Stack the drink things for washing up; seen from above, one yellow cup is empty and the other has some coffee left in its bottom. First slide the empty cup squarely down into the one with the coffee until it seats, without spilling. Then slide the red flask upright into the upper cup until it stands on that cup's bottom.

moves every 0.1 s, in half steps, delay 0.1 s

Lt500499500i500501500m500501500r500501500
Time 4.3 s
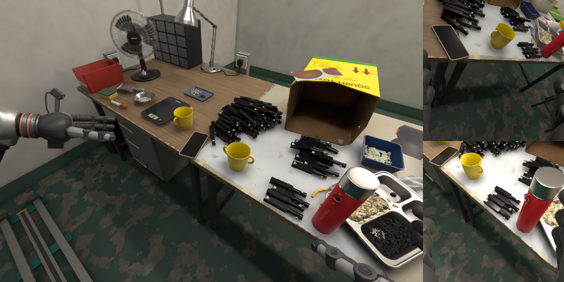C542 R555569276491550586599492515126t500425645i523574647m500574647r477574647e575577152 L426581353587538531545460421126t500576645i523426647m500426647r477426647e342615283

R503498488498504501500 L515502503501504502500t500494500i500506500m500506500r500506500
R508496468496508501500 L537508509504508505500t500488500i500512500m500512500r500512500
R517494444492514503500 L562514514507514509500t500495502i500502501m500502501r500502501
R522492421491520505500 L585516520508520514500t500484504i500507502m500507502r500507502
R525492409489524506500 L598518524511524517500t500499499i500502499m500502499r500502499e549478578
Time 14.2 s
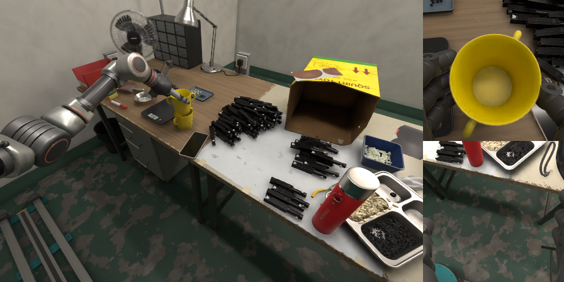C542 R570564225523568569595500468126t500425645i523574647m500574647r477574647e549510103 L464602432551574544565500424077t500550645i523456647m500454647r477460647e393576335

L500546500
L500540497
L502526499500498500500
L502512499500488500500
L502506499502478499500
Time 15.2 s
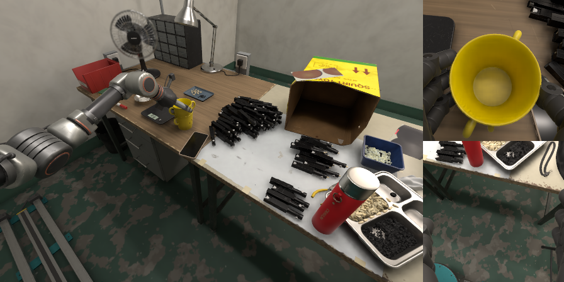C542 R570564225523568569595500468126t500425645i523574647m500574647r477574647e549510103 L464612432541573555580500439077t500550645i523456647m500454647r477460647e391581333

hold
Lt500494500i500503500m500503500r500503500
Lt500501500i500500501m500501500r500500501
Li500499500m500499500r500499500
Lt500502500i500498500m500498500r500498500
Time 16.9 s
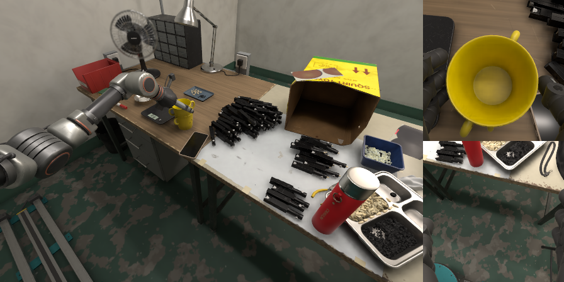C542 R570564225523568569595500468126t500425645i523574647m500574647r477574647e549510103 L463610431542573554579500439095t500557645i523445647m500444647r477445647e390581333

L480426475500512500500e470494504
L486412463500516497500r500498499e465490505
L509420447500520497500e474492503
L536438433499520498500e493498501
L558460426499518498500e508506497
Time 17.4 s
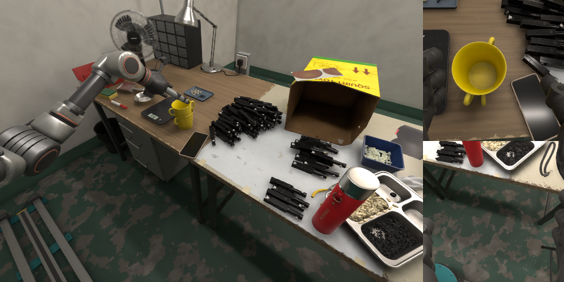C542 R570564225523568569595500468126t500425645i523574647m500574647r477574647e549510103 L464590419550572548569500428103t500561645i523440647m500441647r477440646e384580333

L572474423500518497500t500496499i500501499m500502499r500503500e519512495
L576482422500518497500t500494499i500504499m500504499r500506500e526514494
L574484423499518498500t500495500m500504500e529510495
L574484423499518498500i500505500m500504500r500505500e532508495
L576484422500518497500e536508494
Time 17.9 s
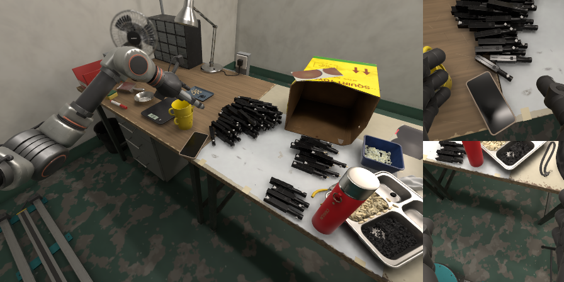C542 R570564225523568569595500468126t500425645i523574647m500574647r477574647e549510103 L484584397559571539556499417094t500556645i523444646m500445646r477445646e391583332

L574482423500516497500t500499500e539506495
L574482423500516497500t500499500i500503500m500502500r500502500e545502495
L576482425502518499500t500501500i500501500m500501500r500501500e546502494
L574482423502518499500t500499500i500502500m500502500e549500491
L574484423499518498500i500500501m500500501e551498490
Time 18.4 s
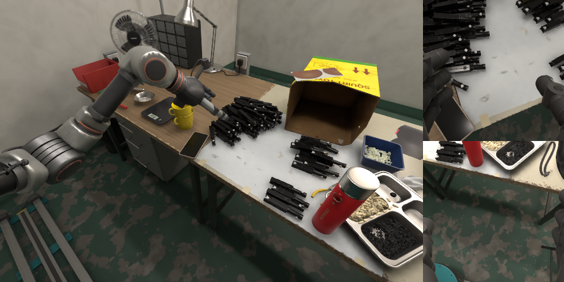C542 R570564225523568569595500468126t500425645i523574647m500574647r477574647e549510103 L505579376565569530543500410091t500556645i523447646m500447646r477447646e403584330

L574484423499516498500i500500501e553496489
L574482426500516497500i500499500e554496488
L574482423500518497500e556494487
L574484423500518497500e557492485
L574484423502516499500m500500499e559490481
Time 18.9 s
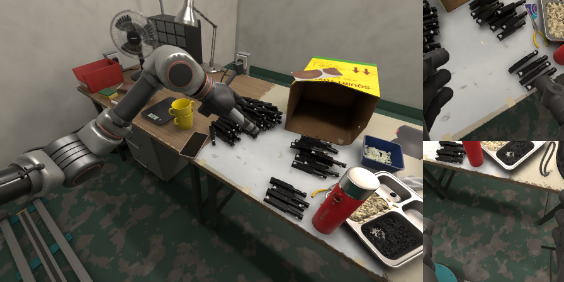C542 R570564225523568569595500468126t500425645i523574647m500574647r477574647e549510103 L526575355571568520528499404091t500555645i523447647m500447647r477447646e418582327

L573482424502516499500e559488478
L574482423500516497500e559484478
L576484425500516497500e560484476
L576482425500516497500e562482472
L574484423500516497500e562480469
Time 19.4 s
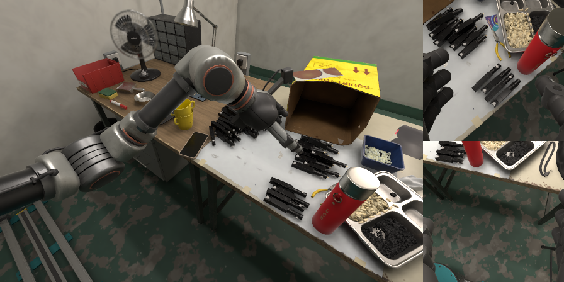C542 R570564225523568569595500468126t500425645i523574647m500574647r477574647e549510103 L546570333574567509513499401091t500555645i523447647m500447646r477447646e435578320

L574488423500516497500e561478467
L575496428500516497500e560480463
L575504433500516497500e556482461
L558520454502516499500e538492467
L538526477502512499500
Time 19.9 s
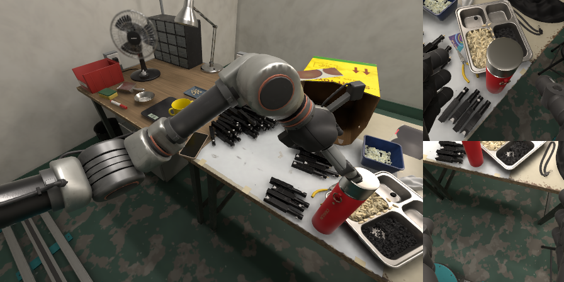C542 R570564225523568569595500468126t500425645i523574647m500574647r477574647e549510103 L566571315575566498497500400091t500555645i523447647m500447646r477447646e450573310

L518518494500506497500
hold
hold
hold
L509522498
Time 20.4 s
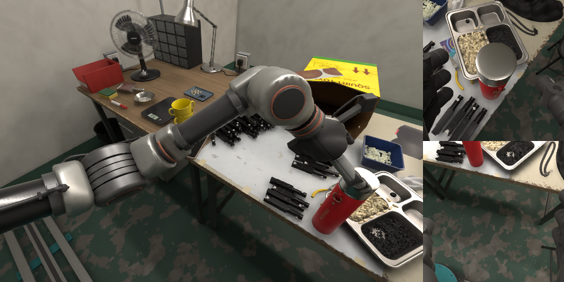C542 R570564225523568569595500468126t500425645i523574647m500574647r477574647e549510103 L568573314576565496495500400091t500555645i523447647m500447646r477447646e451573309

L519546498t500497500i500503500m500504500r500503500
L526560497t500495500i500505500m500506500r500506500
L528568496i500505500
L528570496500500500500i500505500m500506500r500506500
L528566496t500498500i500505500m500505500r500504500e514516473
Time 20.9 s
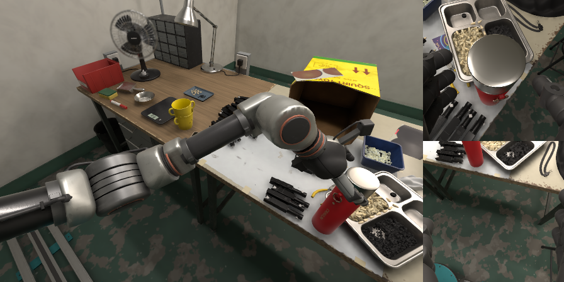C542 R570564225523568569595500468126t500425645i523574647m500574647r477574647e549510103 L575589313576565496495500400081t500551645i523451647m500452646r477453646e453577304

L522552498t500498500i500505500
L514536499t500497500
L507520499t500496500
Lt500499500r500501500
Lt500495500i500503500m500503500r500504500
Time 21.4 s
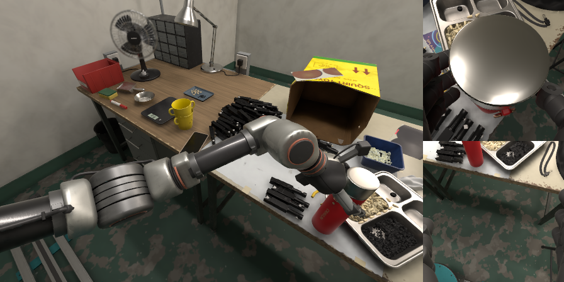C542 R570564225523568569595500468126t500425645i523574647m500574647r477574647e549510103 L579597313576565496495500400075t500548645i523456647m500456646r477456646e455579301

Lt500499500i500502500r500503500
Lt500495500i500505500m500505500r500505500
Lt500496500i500505500m500505500r500505500
Lt500496500i500505500m500505500r500505500
Lt500495500i500505500m500505500r500505500
Lt500495500i500505500m500505500r500505500
Lt500495500i500505500m500505500r500505500
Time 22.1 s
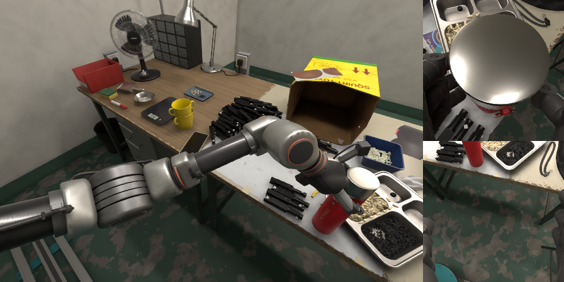C542 R570564225523568569595500468126t500425645i523574647m500574647r477574647e549510103 L579597313576565496495500400060t500542645i523464647m500464646r477464646e455579301

Lt500495500i500505500m500500501r500505500
Lt500495500i500505500m500499500r500505500
Lt500501500i500505500r500505500
Lt500495500i500502500m500503500r500502500
Lt500485497i500507499m500508499r500507499
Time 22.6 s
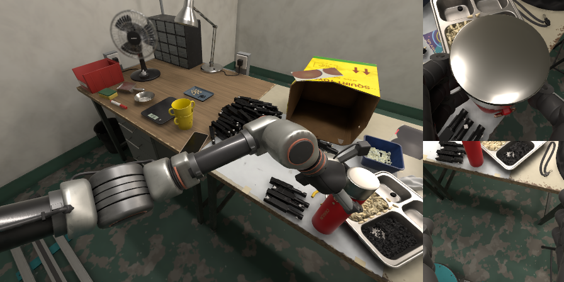C542 R570564225523568569595500468126t500425645i523574647m500574647r477574647e549510103 L579597313576565496495500400058t500540645i523468647m500464647r477468647e455579301

Lt500474494i500511498m500513498r500511498
Lt500472492i500513497m500514497r500513497
Lt500472492i500515496m500516497r500515496
hold
Lr500515497
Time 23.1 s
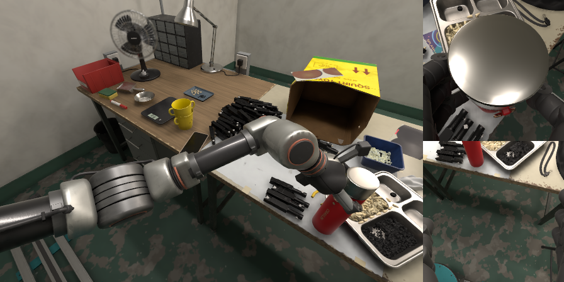C542 R570564225523568569595500468126t500425645i523574647m500574647r477574647e549510103 L579597313576565496495500400054t500537645i523469646m500465647r477469646e455579301

hold
hold
L500476500
L500450500
L499418498500496500500
